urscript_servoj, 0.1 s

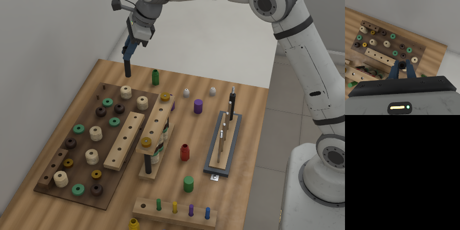R joints 24 34 81 26 51 -65, 702 -197 250, 39 20 -90, 46 -89 0, 18. Torso joints 509. Base. Camera 274 777 1082, 19 -66 -72, -96 -27 -1
servoj([0.4114, 0.5871, 1.4137, 0.4545, 0.8946, -1.1342])
rq_move(213)
set_torso([0.509])
set_base([0.000, 0.000, 0.0000])

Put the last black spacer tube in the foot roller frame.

servoj([0.4189, 0.4812, 1.5783, 0.5000, 0.9151, -1.3111])
rq_move(255)
